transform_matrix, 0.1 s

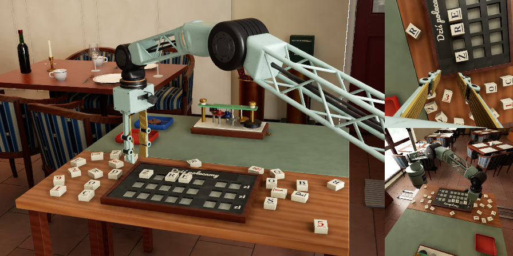R 966 -542 71, 1 0 -100, 32 95 1, 56. Base. Camera 313 854 690, 29 -90 -33, -95 -30 -2
matrix: -0.948 0.319 0.014 0.966 0.319 0.948 0.002 -0.542 -0.013 0.006 -1.000 0.071; gripper: 0.056
base: 0.000 0.000 0.000

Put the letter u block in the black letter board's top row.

matrix: -0.948 0.319 0.008 0.966 0.319 0.948 0.002 -0.542 -0.007 0.005 -1.000 0.071
base: 0.045 0.000 0.000
